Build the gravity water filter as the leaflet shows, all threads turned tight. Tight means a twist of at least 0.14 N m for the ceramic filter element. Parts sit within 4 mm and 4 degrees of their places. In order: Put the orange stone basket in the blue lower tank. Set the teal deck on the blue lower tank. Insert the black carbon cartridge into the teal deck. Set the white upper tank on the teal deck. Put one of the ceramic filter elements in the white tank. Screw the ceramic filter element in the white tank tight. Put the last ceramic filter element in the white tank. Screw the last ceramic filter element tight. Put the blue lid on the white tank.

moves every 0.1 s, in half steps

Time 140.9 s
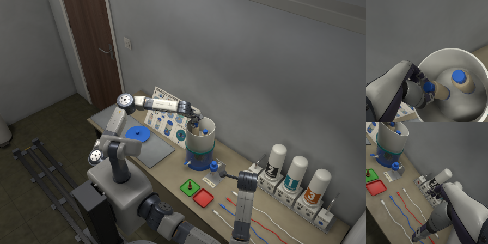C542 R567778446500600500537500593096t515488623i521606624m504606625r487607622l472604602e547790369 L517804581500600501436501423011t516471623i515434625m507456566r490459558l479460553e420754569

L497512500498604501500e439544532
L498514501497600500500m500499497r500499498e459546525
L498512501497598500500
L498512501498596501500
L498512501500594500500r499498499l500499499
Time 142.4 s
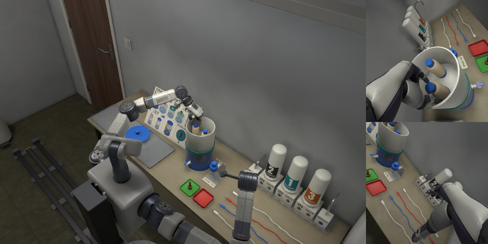C542 R568779446500600500537500593096t515488623i521606624m504606625r487607622l472604602e547790369 L517802581500600500407499537015t515473623i515431625m507455563r490458556l478459552e421771574

L499488498499402498500
L500496497499400498500t500501500m500500501r500500501l501500501
L502500499500400500500t500502500m500501505r500501502l501501504
L504500499500402500500t500503501i500499500m500501506r500501506e503444483
L502500499500400500500m500500506
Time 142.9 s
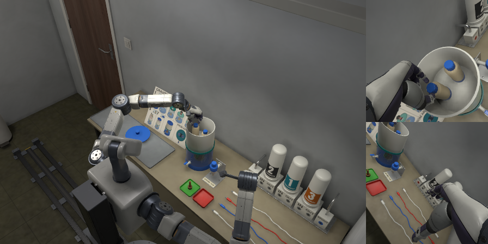C542 R567779446500600500537500593096t515488623i521606624m504606625r487607622l472604602e547790369 L517801581500600500411500454017t515475624i515430625m507456568r490459560l478460555e412759573

L502500499500398500500m500500503l500500503
L502498499500396500500t500501500m500500502r500500502e559456465
L503500500500396500500m500500502r500500502
L503500500500394500500r500500502l500500501
L502504499500394500500m499500502r500500502e591486452
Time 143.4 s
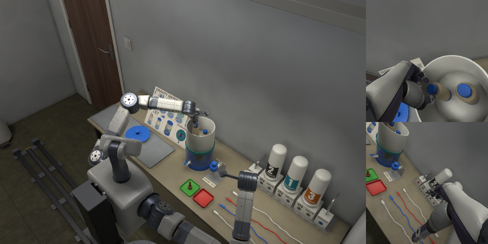C542 R567779446500600500537500593096t515488623i521606624m504606625r487607622l472604602e547790369 L518801581501600500481500402019t515477624i515430625m507456571r490459564l478460558e427749565

L500510497500396503500m499500502r500500502l501500501
L500512497500398503500t500498500i500501500m500500503r500500502l501501502
L500516497498412501500t500496500i500504500
L502512499500430500500t500496500m500500502
L500508500500458500500t500496500i500504500e540514474
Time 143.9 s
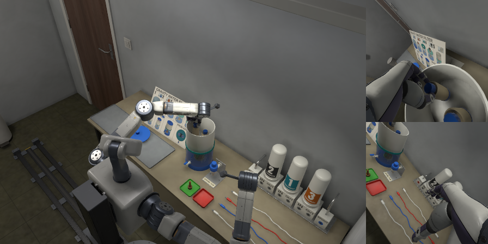C542 R568779446500600500537500593096t515488623i521606624m504606625r487607622l472604602e546789369 L518803581500600501553500415014t515474624i515432625m506456574r490459566l479461560e447753554

L499504498498482501500t500501500i500504500
Lt500499500i500501500
Lt501493498i501507498m500500499r500500499l500500499
Lt501487497i502512497m500500497r500500497l500500497
Lt501485496i502514496l501500497
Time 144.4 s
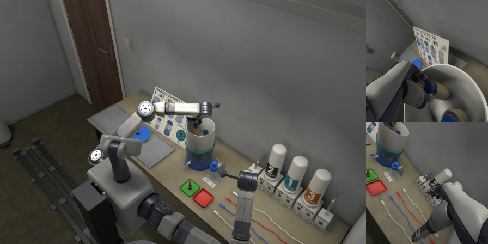C542 R567779446500600500537500593096t515488623i521606624m504606625r487607622l472604602e547790369 L518804581500600500556500417012t515472624i516434625m506456572r490459564l478461558e449753552

L501500502t501485496i502514496m500500497r500500497
L502502503500506500500i502515496m500500497r500500497l501499498
L502506503500526500500m500500497l501500498
L501510502500554500500m500500497r500500497l500500498
L501512502500584500500m500500497r500500497l500500498e425480547
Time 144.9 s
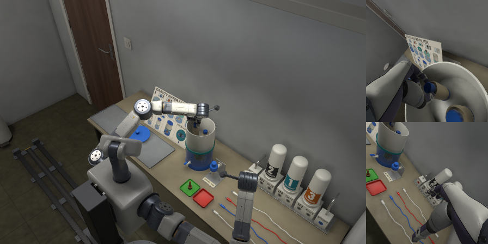C542 R567779446500600500537500593096t515488623i521606624m504606625r487607622l472604602e547790369 L518804581500600500534500406011t515472624i515435625m506456568r490460560l479460555e445752555

L500514503500606500500e407484555
L500514503500618500500m500500497r500499497l500499498e395496559
L500514500497620500500e396512558
L500514500497620500500m500500497l500499498e403528553
L500514500498616501500e417540545
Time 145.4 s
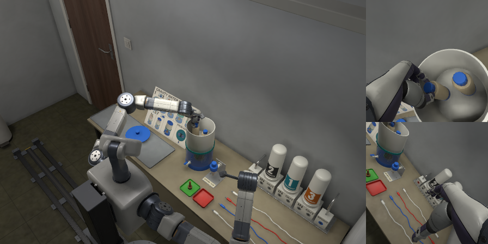C542 R567778446500600500537500593096t515488623i521606624m504606625r487607622l472604602e547790369 L518804581500600500439500421011t515472624i515435625m506456564r490459557l478459552e421752568

L500514500500608500500i502514496m500499498r499499499l500499499e435548537
L500514500500602500500e454550528
L498514501498600501500e472554523
L501514502498596501500e497562517
L501512502498596501500e519584513
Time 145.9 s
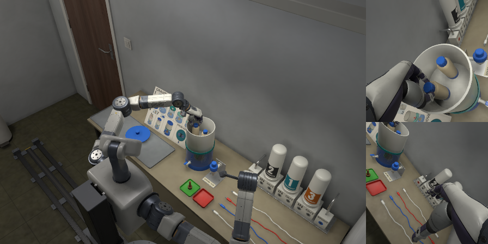C542 R567778446500600500537500593096t515488623i521606624m504606625r487607622l472604602e547790369 L518804581500600501400500495011t515471624i515435625m506455563r490458556l478458551e412763575

L501510502498602501500e550598504
L500510503497602500500t501490498i502511497r500499499e566574492
L498508501497588500500t500497499i501503499r500499500
L500506500500566500500t499501500i500499500r500501500
L499506498500538500500t499503500i500497500r500501500
